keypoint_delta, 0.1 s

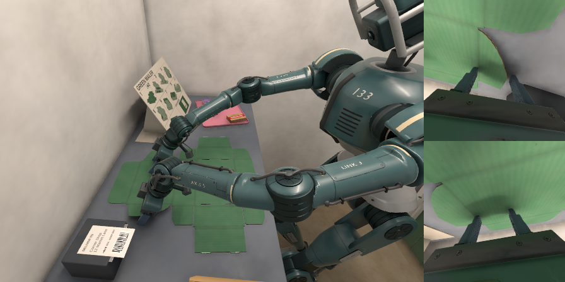R -214 597 671, -55 84 -1, 3 0 -100, 60. L -199 594 455, -46 88 8, -1 8 -100, 70. Base. Camera 615, 1 58 81, 100 -2 0

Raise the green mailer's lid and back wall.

R499511500503501507502502498 L498493511501500500501500500 B500500500
